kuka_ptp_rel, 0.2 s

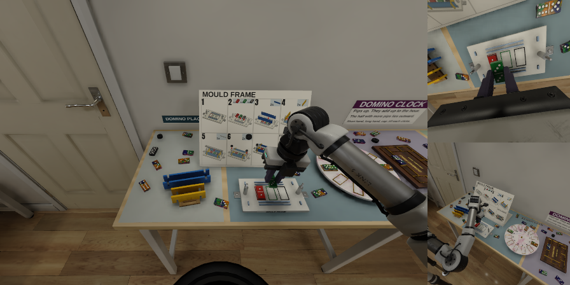R joints 88 92 -74 125 -76 96 33, 596 -144 947, 5 11 -99, 10 -99 -10, 23. Torso joints 587. Base. Head 6 41. Camera 253 9 1386, 75 8 -66, 10 -99 0

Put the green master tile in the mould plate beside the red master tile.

PTP_REL {A1 1.02, A2 -2.35, A3 -3.06, A4 -0.61, A5 -3.58, A6 -0.76, A7 -2.77}
GRIP(0.0)
SET_torso({t1 1.2})
